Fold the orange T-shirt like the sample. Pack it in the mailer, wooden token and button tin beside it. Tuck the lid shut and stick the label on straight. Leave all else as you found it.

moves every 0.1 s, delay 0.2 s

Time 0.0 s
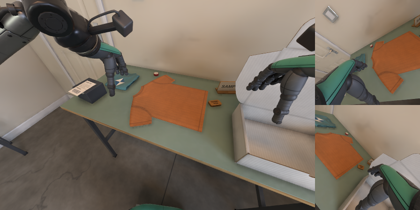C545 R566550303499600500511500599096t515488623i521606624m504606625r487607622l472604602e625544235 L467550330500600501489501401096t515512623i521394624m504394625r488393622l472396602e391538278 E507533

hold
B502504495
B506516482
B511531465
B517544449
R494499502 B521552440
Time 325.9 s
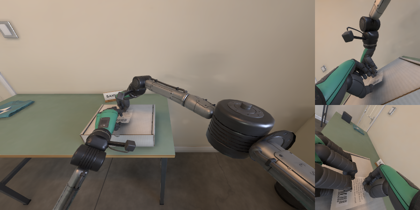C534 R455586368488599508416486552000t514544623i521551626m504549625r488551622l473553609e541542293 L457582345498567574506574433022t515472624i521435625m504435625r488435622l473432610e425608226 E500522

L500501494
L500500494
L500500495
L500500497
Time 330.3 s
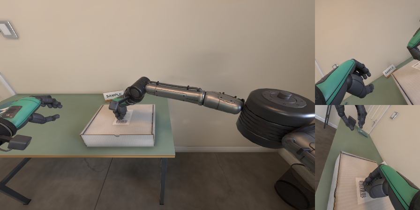C534 R456585348488599508416486552000t514544622i521551626m503549625r488551622l473553609e558537294 L405562335500567574500574433022t515472624i521435625m504435625r488435622l473432610e389582207 E500522

R500505499
R500504500
R500504500t501503499i499497499m500499499
Rt502508498i499494498m500498499
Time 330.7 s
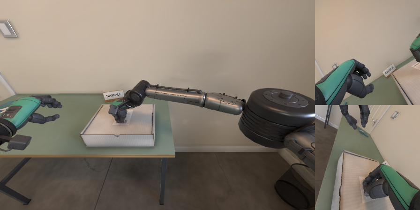C534 R456587348488599508416486552000t514542623i522551626m504550625r488551622l473553609e558537294 L405562335500567574500574433022t515472624i521435625m504435625r488435622l473432610e389582207 E500522

Rt502511496i499492497m500497498
R500504500
Rt502511497
Ri498492497
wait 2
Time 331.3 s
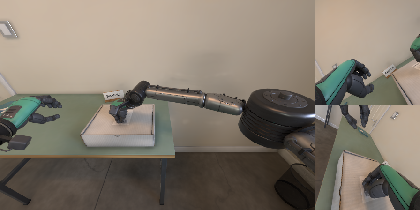C534 R456587348488599508416486552000t514545623i522551626m504550625r488551622l473553609e558537294 L405562335500567574500574433022t515472624i521435625m504435625r488435622l473432610e389582207 E500522

hold
R499500501
R500495501
R500489501
R502484500
R505481499
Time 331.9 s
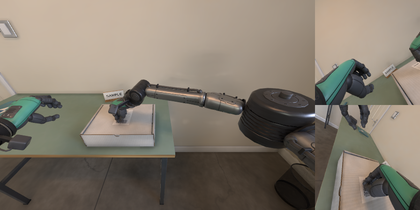C534 R456585347488599507416486552000t514545623i521552626m504550625r488551622l473553609e559536294 L405562335500567574500574433022t515472624i521435625m504435625r488435622l473432610e389582206 E500522

R506480498
R504487499
R502495500t502506497i499493497m500497499
Rt501499500i500497499m500499500
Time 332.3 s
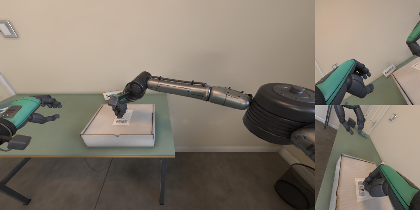C534 R458578347488599508416486552000t514545623i521552626m504550625r488551622l473553609e560533294 L405562335500567574500574433022t515472624i521435625m504435625r488435622l473432610e389582207 E500522

Rt501498500
R501499499i500498499m500501500r500501500l500501500 Lt500503500i500497500m500497500r500497500l500497500
R506493498501501501500t500487503i501511503m499511503r498513504l497512503 L499499500t500508500i500491500m500491500r500491500l500492500
R513486498501503502500t500463503i503536503m499532504r498533505l496530502e515490498 L497498500t500514500i500486500m500486500r500486500l500487500
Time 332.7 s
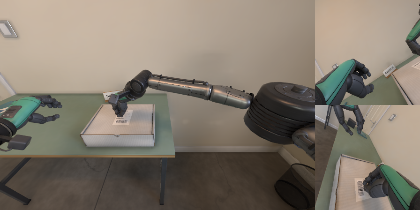C534 R458578347488599507416486552000t514542623i521551626m504550625r488551622l473553609e561533294 L405562335500567574500574433023t515472624i521434625m504434625r488434622l473431610e389582207 E500522

R518482498502504503500t501450500i501548499m500550500r499545501l498542496 L497497500499500500500t500517500i500483500m500484500r500485500l500485500
R520481497502504503500t501458497i499537497m501539499r501542496l501533493 L497496499t500518500i500483500m500483500r500483500l500487499
R522481497502504503500t501476496i498524495m501522497l502518494 L496497500498500500500t500518500i500483500m500482500r500483500l500484496
R524480497501505503500i498513496m501511497r501512497l503511495 L495497500t500518500i500483500m500482500r500482500l499484494
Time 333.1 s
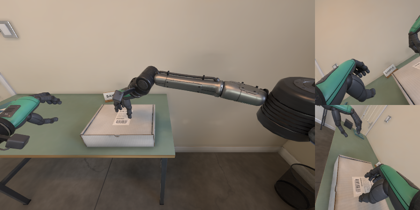C534 R466571346485598511420481556090t515493624i522597627m504599627r487600623l470596607e569530292 L404561335500568574500574432064t515493625i521413626m504413625r488413622l473413609e388581207 E500522

R526481497502505503500i499507498m500506498 L495496500t500517498i500484498m500483500r500484500l499485494
R527483496502505503500l501505497e528492490 L495495500499499500500i500490498r500489499l500492496
R529485496502506503500e528490488 L495495500498499500500r500494499l500496498
R530486496503507502500e528493487 L495496500498500500500
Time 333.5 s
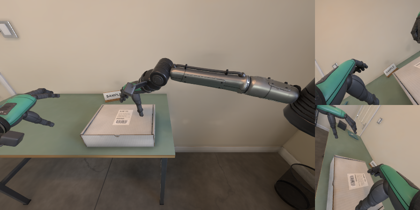C534 R476563345481597515425476561096t515488623i521605624m504606625r487607622l472603603e580527289 L401560335500569572501572431096t515512623i521395624m504394625r488395622l472397603e386579207 E500522

R532488495503508502500e530497485 L495496500r500499500
R532489495503508503500e529498484 L495496500498500500500
R533489496503508503500 L495495500
R533490496503508502500 L495496499498500500500
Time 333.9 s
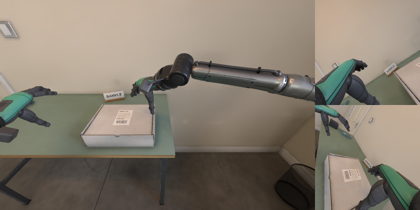C534 R489558344479595522434470568096t515488623i521606624m504606625r487607622l472603603e593525283 L399559335500571570501570429096t515513623i521394624m504394625r488393621l472395602e384577208 E500522

R533491495503508502500 L495496500
R533491495503507503500 L495496500499500500500
R532493496503507503500 L495496500499500500500
R531495496503507502500 L495496500498500500500
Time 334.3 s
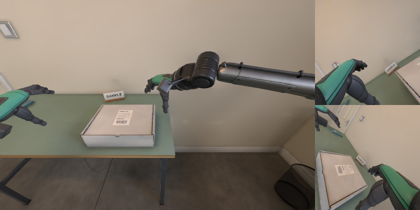C534 R502555343478593528442464573096t515488623i521606624m504606625r487607622l472603603e604526275 L398557335500572569501569428096t515513623i521394624m504394625r488393621l472395602e383575208 E500522

R530496496502507502500e520501479 L496496500
R529497496502506502500 L496497500
R526498497502505501500 L496497500499500500500
R522499497502505501500 L497497500
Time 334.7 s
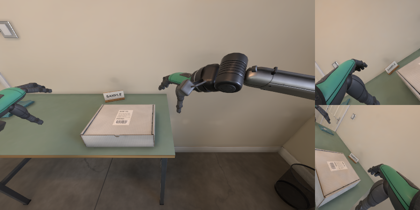C534 R514553341478591534450460577096t515488623i521606624m504606625r487607622l472603603e613527266 L396556335500574568500568426096t515513623i521394624m504394625r488393621l472395602e382573209 E500522

R514499498
hold
hold
hold
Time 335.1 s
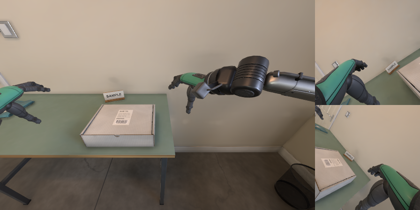C534 R520553341479591537454458578096t515488623i521606624m504606625r487607622l472603603e616529261 L395555335500574567500567426096t515513623i521394624m504394625r488393621l472395602e381572209 E500522

hold
R500500500
hold
hold
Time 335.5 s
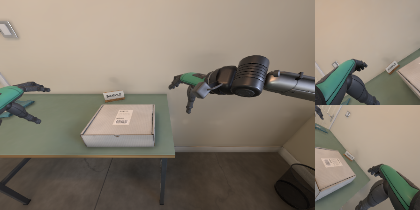C534 R520553341479591537454458578096t515488623i521606624m504606625r487607622l472603603e616529262 L395555335500574567501567426096t515513623i521394624m504394625r488393621l472395602e382572209 E500522

hold
hold
hold
hold
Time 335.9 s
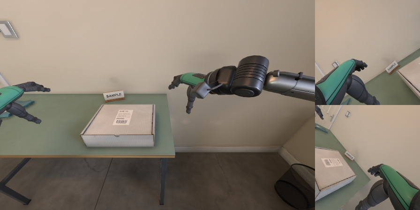C534 R520553341479591537454458578096t515488623i521606624m504606625r487607622l472603603e616529262 L395555335500574567501567426096t515513623i521394624m504394625r488393621l472395602e382572209 E500522

hold
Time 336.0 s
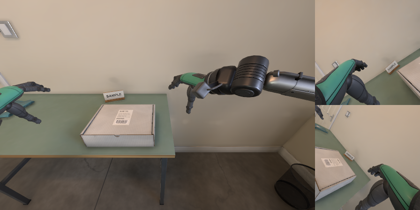C534 R520553341479591537454458578096t515488623i521606624m504606625r487607622l472603603e616529262 L395555335500574567501567426096t515513623i521394624m504394625r488393621l472395602e382572209 E500522

hold
hold
hold
hold
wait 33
done
